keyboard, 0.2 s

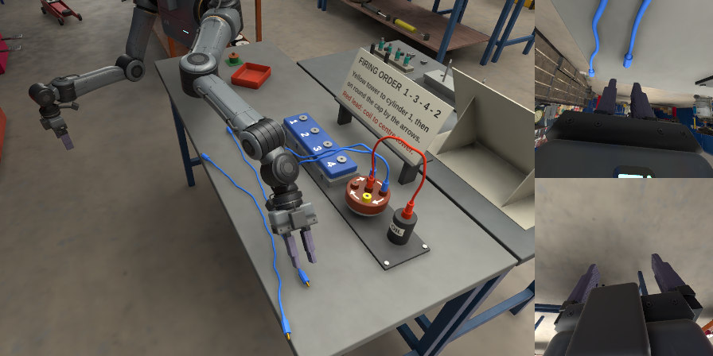R -824 880 1155, 0 100 0, -67 0 74, 94. L 80 683 455, 26 71 -66, 93 0 36, 27. Base. Camera 1553, 0 69 73, 100 0 0

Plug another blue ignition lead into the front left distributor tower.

L> f21 q1
